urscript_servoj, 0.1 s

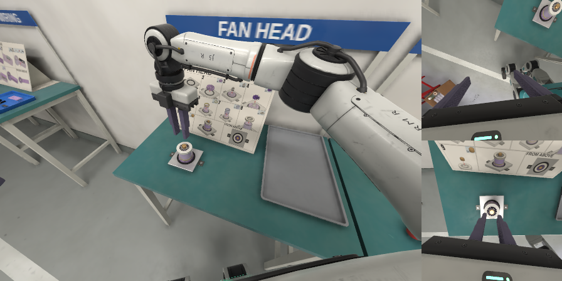R joints 99 1 -89 60 -83 95 -81, 524 23 949, 0 0 -100, -64 -77 0, 30. L joints 9 123 17 117 131 -96 32, 303 356 1085, 0 0 -100, 0 -100 0, 128. Torso joints 301. Base. Head -10 45. Camera 150 -14 1272, 70 -12 -71, -17 -99 0
servoj([1.7310, 0.0116, -1.5512, 1.0439, -1.4417, 1.6657, -1.4075]) # right
rq_move(194) # right
servoj([0.1509, 2.1383, 0.3002, 2.0382, 2.2839, -1.6798, 0.5528]) # left
rq_move(0) # left
set_torso([0.301])
set_base([0.000, 0.000, 0.0000])
set_head([-0.1731, 0.7848])

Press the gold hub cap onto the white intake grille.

servoj([1.7470, 0.0050, -1.5426, 1.0277, -1.4319, 1.6846, -1.4149]) # right
set_base([0.000, 0.000, 0.0004])
